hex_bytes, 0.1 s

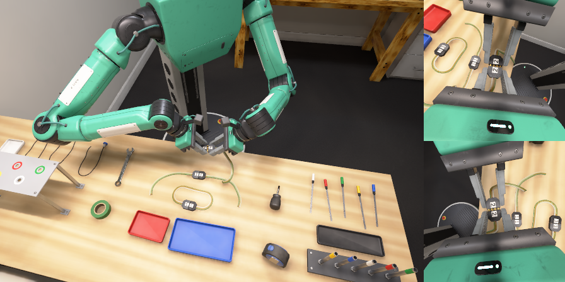R -60 702 486, 53 85 1, 1 0 -100, 31. L -23 711 486, -72 69 1, 2 0 100, 32. Camera 798, -3 81 59, 100 4 0

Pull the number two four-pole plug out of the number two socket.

7FF801800800800800CD98007FF800800800800FFE
